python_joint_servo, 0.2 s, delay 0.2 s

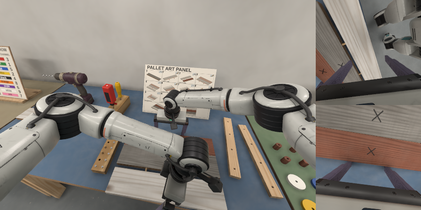R joints 87 7 -117 60 94 -61 63, 585 -65 16, 14 -2 -99, 14 99 0, 128. L joints 83 -2 -104 101 -98 90 -3, 306 -26 57, 3 21 -98, -95 31 3, 128. Torso joints 373. Base. Head 0 40. Camera 155 0 572, 77 0 -64, 0 -100 0
right.servo_j([1.525, 0.119, -2.046, 1.042, 1.646, -1.060, 1.091])
right.gripper.move(0.128)
left.servo_j([1.445, -0.043, -1.812, 1.760, -1.719, 1.574, -0.053])
left.gripper.move(0.128)
torso.move(0.373)
base.move(0.000, 0.000, 0.000)
head.move(-0.001, 0.699)

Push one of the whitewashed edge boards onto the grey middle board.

left.servo_j([1.467, 0.018, -1.767, 1.864, -1.681, 1.542, -0.295])
head.move(-0.002, 0.699)
